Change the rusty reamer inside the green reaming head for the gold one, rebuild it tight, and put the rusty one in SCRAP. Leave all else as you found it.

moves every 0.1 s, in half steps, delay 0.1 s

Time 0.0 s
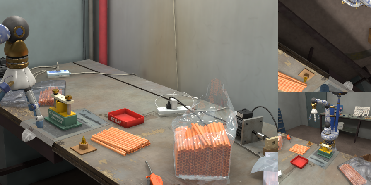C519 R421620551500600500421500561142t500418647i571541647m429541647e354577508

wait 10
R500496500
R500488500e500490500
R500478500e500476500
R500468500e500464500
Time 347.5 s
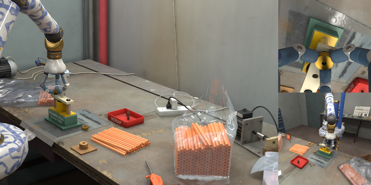C519 R420649691500600500587500550018t500482631i515508631m486510631e400545625

R501500498500552500500
R501500498500572500500
R500500500500562500500
R501500503500476500500i483498490m508488491
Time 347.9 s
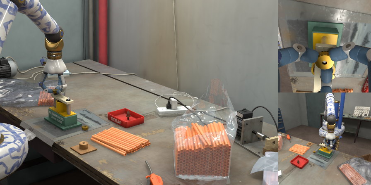C519 R420649691500600500598501518019t500482631i517506632m487510631e397545626

R502500501
hold
Rt500511493m511492492
hold
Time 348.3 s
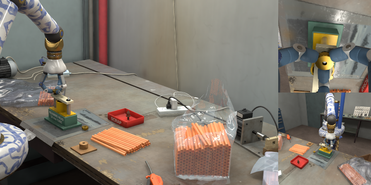C519 R420649691500600500596500529018t500482631i516507631m484507631e398545626

Rt500506496i490498495m508495495
Rt500501499i498499499m501499499
R503498499t500499500i501500500m499500500
Rt500499500i501501500m499500500
Rt500498500i501502500m498500500
R500500500t500498500m498501500
Rt500494500i505505500m495504500
Rt500493500
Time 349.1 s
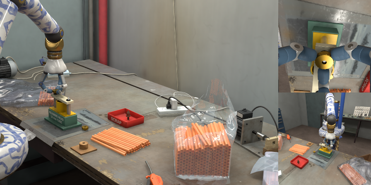C519 R420649691500600500596500528025t500478632i519508632m482509632e398545626

Rt500496501m496504501
hold
R501492498500498500500i500501501
R507472494500488500500
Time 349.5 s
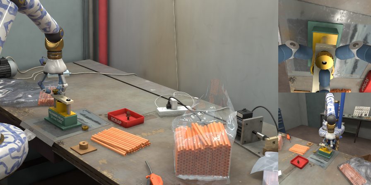C519 R420649691500600500596501528036t500473633i523512632m478513632e398545626

R517456486500468500500
R536458472502432501500
R547472462502404501500
R555486459500392500500
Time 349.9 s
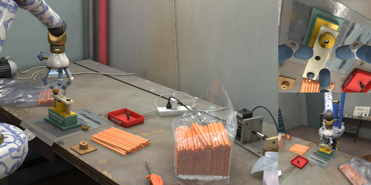C519 R425641687500600500581500559036t500473633i523513633m477513632e400542621

R554498456499390502500
R556502457499390502500
R556504457500390500500
R556504457500390500500
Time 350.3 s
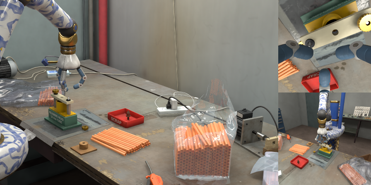C519 R437641678499600500514500599036t500473633i523513633m477513632e408540613

R556508457500390500500
R556516457502390501500
R550534461502400501500
R538564469500422500500
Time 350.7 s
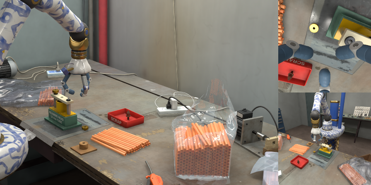C519 R449644669499600500440499580036t500473633i523513633m477513632e416540607

R524590480500450500500
R510602491501476498500
R502598496
R498580499
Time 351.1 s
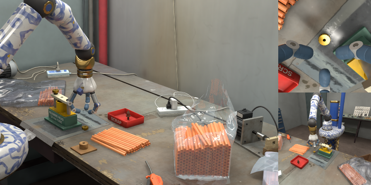C519 R453662665499600500418499557036t500473633i523513633m477513632e426547608

R498554499
R500526500
R500506500
hold
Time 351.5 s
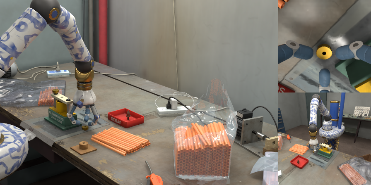C519 R453672665500600500418500557036t500473633i523513633m477513632e429553613

hold
hold
R499516502
R499534502
R499538502
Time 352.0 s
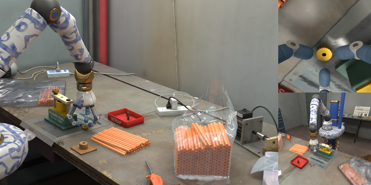C519 R453674665500600500418500557036t500473633i523513633m477513632e429553613

R500528500
R500514500500500500500
R500504500
hold
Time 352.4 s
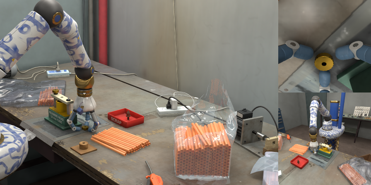C519 R453679666500600500418500557036t500473633i523513632m478513632e431557616

hold
Rt500505500i496498500m504498500
hold
Rt500505500i496498500m504498500
Rt500503500i496498500m504498500
Rt500502500i496498500m504498500
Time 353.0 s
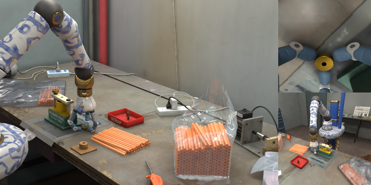C519 R453679666500600500418500557027t500479632i519511632m481511632e431557616

Rt500503500i496498500m504498500
Ri496498500m501499500
Rt500500499i499499499m501499499
Rt500502498i495497497m505497497
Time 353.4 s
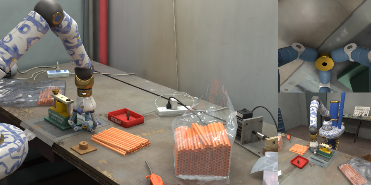C519 R453679666500600500418500557022t500481632i516509633m483510632e431557616

Rt500504497i492496495m508495495
R501498498t500505497i492496495m508495495
R500492500
R500484500m507497496
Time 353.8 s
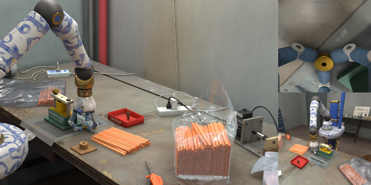C519 R453679665500600500418500557020t500481631i515509632m484508631e431557616

R500478500
R500482500
R500490500i493496496
hold
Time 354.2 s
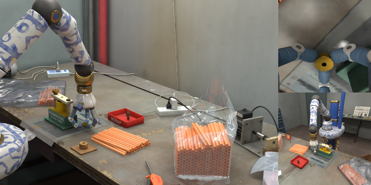C519 R453676666500600500418500557020t500481631i515509631m485508631e430555614

hold
hold
R500476500
R500450500500498500500
R495420502500488500500
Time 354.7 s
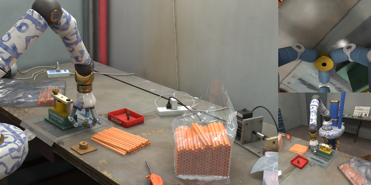C519 R453674666500600500418500557020t500481631i515508632m485508631e430554613

R489404504500472500500
R481398509500448500500
R473402512499424502500
R465422515499404502500
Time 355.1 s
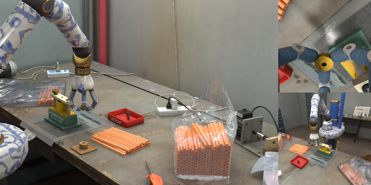C519 R451655666500600500408500539020t500481631i515508632m485508631e424545606

R460442515499394502500
R458456516500390500500
R460464515502392501500
R463476514502404501500
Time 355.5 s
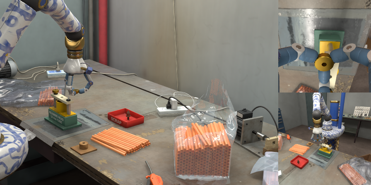C519 R443641670500600500406500467020t500481631i515508632m485508631e422541601

R471488511499420502500
R482506507499452502500
R493516501
R498514499
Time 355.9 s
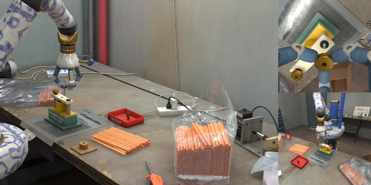C519 R436639672500600499438499422020t500481631i515508632m485508631e423542600

hold
R500500500t500504498i493495495m508498496
hold
hold
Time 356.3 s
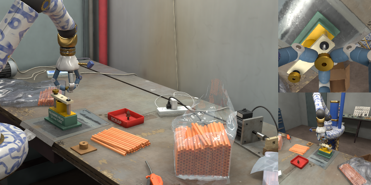C519 R436641672500600500439499421020t500481631i515508631m485509631e424542600

R500500500
R501504498501498498500
R501508498
R500510500
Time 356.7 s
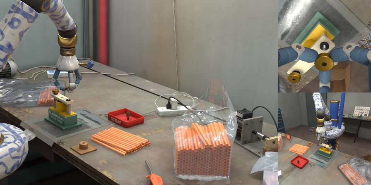C519 R436641672500600500439500421020t500481631i516508631m485509631e424542600

R500510500
R500510500
R498510499
R500512500
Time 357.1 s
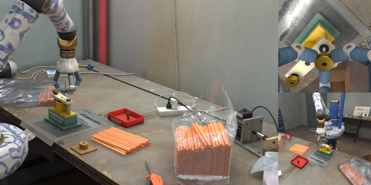C519 R436643672500600500439500421020t500481631i516508631m485509631e424543601

R500512500
R501510498
R501510498i492497495m506496496
R500510500
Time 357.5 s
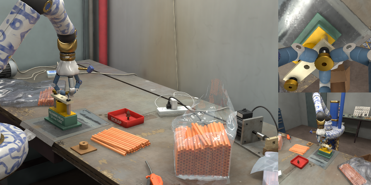C519 R436646672500600500439500421020t500481631i516508631m485509631e425544602

R500512500
R498512499
R498510499
hold
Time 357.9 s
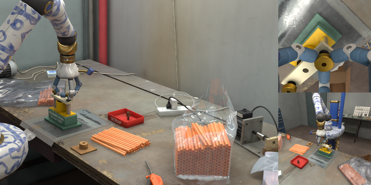C519 R436648672500600500439500421020t500481631i515508631m485508631e426545602

Ri494496496m507498497
Rt500503499i495497497m506499497
Rm507498497
Ri494496497
Rt500504498
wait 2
R503500499500516500500
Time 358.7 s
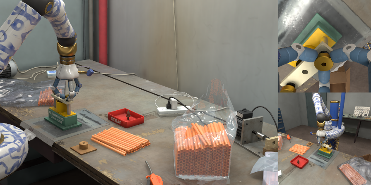C519 R436649672500600500439500421020t500480632i515508632m484509632e426545603

R503500499500534500500t500505497i493496495m508497495
R503500499500558500500
R501500498500578500500t500505498
R501500498500600500500
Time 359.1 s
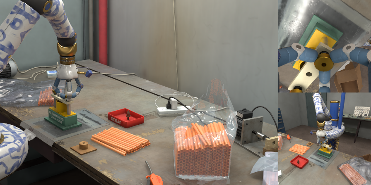C519 R436649672500600500423500436020t500481631i515508631m484509632e424544604

R503500499500614500500
R503498499500620500500
R502500496500622500500
R502500496500624500500
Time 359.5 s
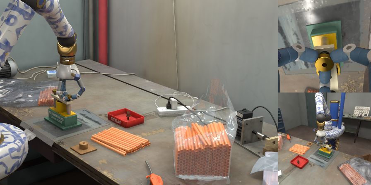C519 R436649672500600500400500508020t500481631i515509631m485510632e418542606

R502500496500624500500
R501500498500624500500
R501500498500622500500
R502500496500622500500
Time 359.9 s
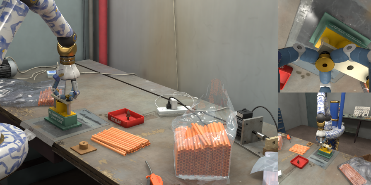C519 R436649672501600501443500582020t500482631i515509631m485510632e413540609

R502500496500624500500
R501500498500624500500t500503498m507494495
R501500498500622500500
R501500498500622500500
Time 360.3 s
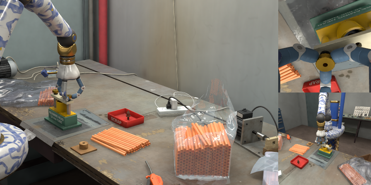C519 R436649672501600500527500596020t500482631i516509631m485510631e407539612

R502500496501624498500
R502500496501624498500m506495496
R501500498500622500500
R501500498500622500500
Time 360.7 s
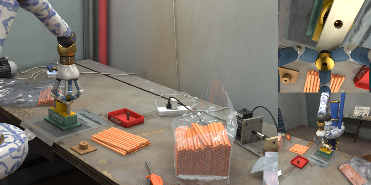C519 R436649672501600500591499541020t500481631i516508631m486509631e402539615

R501500498501624498500
R501500498501622498500
R501500498500622500500
R501498498500622500500
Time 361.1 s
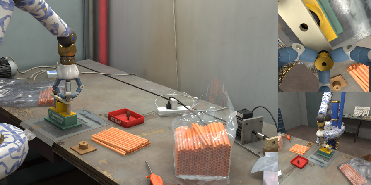C519 R436649672501600500589499455020t500480632i516508631m485508631e398540618

R501498498501622498500
R503496499501620498500
R503494499501616498500
R503492499500596500500
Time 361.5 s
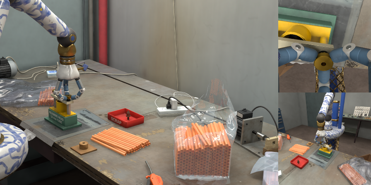C519 R436649672500600500523500403020t500480632i515507631m485508631e393540621

R503492499500568500500
R503494499500536500500
R503494499500514500500t500506496i494497496
hold
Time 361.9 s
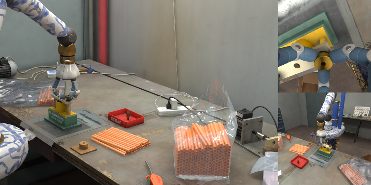C519 R436649672500600500471500404020t500480632i515508631m484508632e390541623

hold
R501498498500500500500
hold
R501498498m508497495
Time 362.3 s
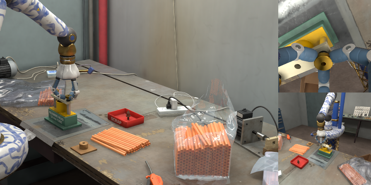C519 R436649672500600499469499405020t500480632i515508631m484508632e389541623

hold
R500498500500500500500
hold
R501498498
hold
Rt500505497
R503496499500498500500t500502499i497499499m504499498
R503494499500494500500t500499500i500500501m500500501
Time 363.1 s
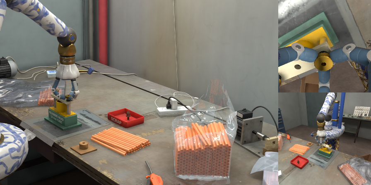C519 R436649672500600499468499405020t500480632i515508631m484508632e389541624

R503492499500482500500i501500500m499500500
R503494499500464500500t500498499i502501499m499501499
R503498499500436500500i502501499m499501499
R500500500502408501500t500498500i503501500m499501499
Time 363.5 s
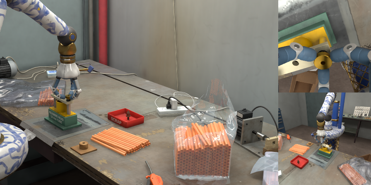C519 R436648672500600499487499401024t500478632i516509631m482509633e390541623

R500500500499390502500t500499500i502501500m499501499
R500500500499384502500t500499501i502502501m499501500
R500500500499382502500m499501500
R500500500502382501500
